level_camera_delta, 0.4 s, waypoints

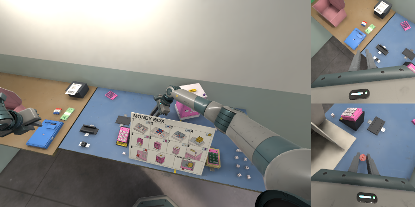R -27 799 527, -50 86 -11, -21 0 98, 26. L -547 566 329, -30 87 40, 80 0 60, 20. Base. Camera 856, 0 78 63, 100 0 0

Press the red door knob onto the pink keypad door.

R500341500500500500491 L500500500 B500500500
